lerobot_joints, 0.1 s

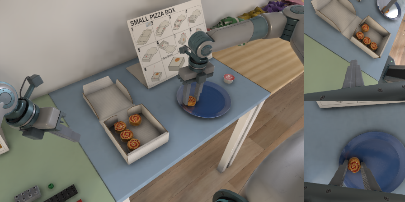R joints 96 39 -100 116 91 -83 84, 537 -169 766, 0 0 -100, -14 -99 0, 41. L joints 81 68 -70 112 111 -82 1, 527 305 863, 2 -47 -88, -68 -65 33, 0. Torso joints 523. Base. Camera 71 332 1421, 59 -39 -71, -54 -84 1
{"right_j1.pos": 95.8, "right_j2.pos": 39.3, "right_j3.pos": -99.5, "right_j4.pos": 115.8, "right_j5.pos": 91.3, "right_j6.pos": -82.8, "right_j7.pos": 83.8, "right_grip.pos": 32, "left_j1.pos": 81.1, "left_j2.pos": 68.3, "left_j3.pos": -69.5, "left_j4.pos": 111.9, "left_j5.pos": 110.8, "left_j6.pos": -82.1, "left_j7.pos": 1.4, "left_grip.pos": 0, "t1.pos": 522.5, "forward.pos": 0.0, "left.pos": 0.0, "turn_left.pos": 0.0}

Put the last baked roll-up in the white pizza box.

{"right_j1.pos": 96.7, "right_j2.pos": 39.5, "right_j3.pos": -98.9, "right_j4.pos": 115.9, "right_j5.pos": 92.3, "right_j6.pos": -83.4, "right_j7.pos": 83.7, "right_grip.pos": 32, "left_j1.pos": 81.0, "left_j2.pos": 68.4, "left_j3.pos": -69.5, "left_j4.pos": 111.9, "left_j5.pos": 110.8, "left_j6.pos": -82.1, "left_j7.pos": 1.3, "left_grip.pos": 0, "t1.pos": 522.6, "forward.pos": 0.0, "left.pos": 0.0, "turn_left.pos": 0.0}
